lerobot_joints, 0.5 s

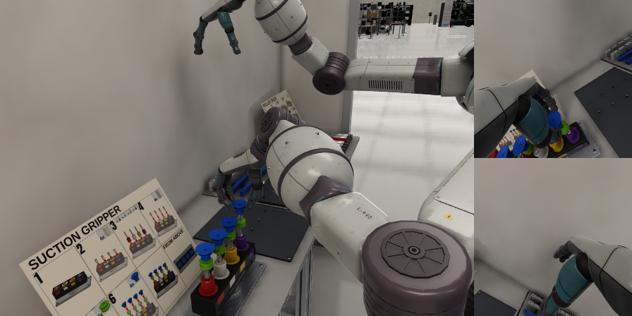R joints 97 11 -34 76 33 -111 31, 836 -53 583, 0 0 -100, 100 0 0, 119, tips 21 -14 152, 30 130 154, 6 130 155. L joints 63 63 -53 125 45 -78 56, 624 267 218, 3 0 -100, -100 0 -3, 36, tips 21 -29 153, 34 -86 154, 9 -85 154. Torso joints 543. Base. Camera 262 1032 670, 40 -84 -36, -91 -42 -4
{"right_j1.pos": 96.8, "right_j2.pos": 10.6, "right_j3.pos": -34.2, "right_j4.pos": 75.7, "right_j5.pos": 33.2, "right_j6.pos": -110.6, "right_j7.pos": 31.4, "right_grip.pos": 100, "right_thumb_x.pos": 21.3, "right_thumb_y.pos": -13.6, "right_thumb_z.pos": 151.9, "right_index_x.pos": 29.9, "right_index_y.pos": 129.6, "right_index_z.pos": 153.6, "right_middle_x.pos": 5.7, "right_middle_y.pos": 130.2, "right_middle_z.pos": 154.5, "left_j1.pos": 63.5, "left_j2.pos": 63.4, "left_j3.pos": -52.6, "left_j4.pos": 125.5, "left_j5.pos": 45.4, "left_j6.pos": -77.9, "left_j7.pos": 55.6, "left_grip.pos": 30, "left_thumb_x.pos": 21.1, "left_thumb_y.pos": -29.3, "left_thumb_z.pos": 152.7, "left_index_x.pos": 33.7, "left_index_y.pos": -86.0, "left_index_z.pos": 154.1, "left_middle_x.pos": 9.1, "left_middle_y.pos": -85.5, "left_middle_z.pos": 154.2, "t1.pos": 543.2, "forward.pos": 0.0, "left.pos": 0.0, "turn_left.pos": 0.0}

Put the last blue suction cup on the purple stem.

{"right_j1.pos": 96.7, "right_j2.pos": 10.6, "right_j3.pos": -34.3, "right_j4.pos": 75.7, "right_j5.pos": 33.2, "right_j6.pos": -110.6, "right_j7.pos": 31.4, "right_grip.pos": 100, "right_thumb_x.pos": 21.2, "right_thumb_y.pos": -13.5, "right_thumb_z.pos": 151.9, "right_index_x.pos": 30.0, "right_index_y.pos": 129.5, "right_index_z.pos": 153.6, "right_middle_x.pos": 5.7, "right_middle_y.pos": 130.2, "right_middle_z.pos": 154.5, "left_j1.pos": 61.9, "left_j2.pos": 63.4, "left_j3.pos": -53.2, "left_j4.pos": 125.0, "left_j5.pos": 43.7, "left_j6.pos": -76.4, "left_j7.pos": 55.9, "left_grip.pos": 18, "left_thumb_x.pos": 22.1, "left_thumb_y.pos": -37.5, "left_thumb_z.pos": 151.3, "left_index_x.pos": 33.7, "left_index_y.pos": -82.4, "left_index_z.pos": 153.7, "left_middle_x.pos": 9.0, "left_middle_y.pos": -80.6, "left_middle_z.pos": 152.8, "t1.pos": 543.2, "forward.pos": 0.0, "left.pos": 0.0, "turn_left.pos": 0.0}
